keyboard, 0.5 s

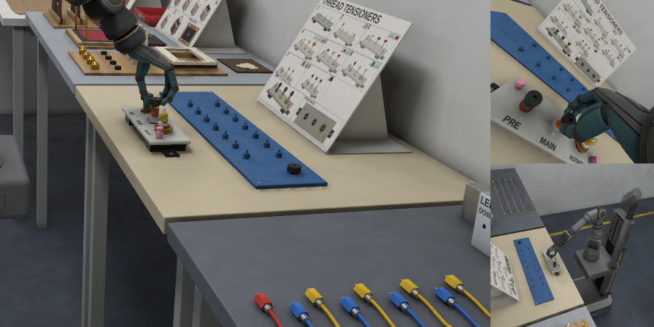R -149 396 1582, -1 100 0, 98 0 18, 16, tips 13 27 104, 21 54 105, 6 57 105. Base. Camera 470, 3 31 95, 100 -8 0

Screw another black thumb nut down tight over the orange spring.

> d1 f1 s1 e56 x15
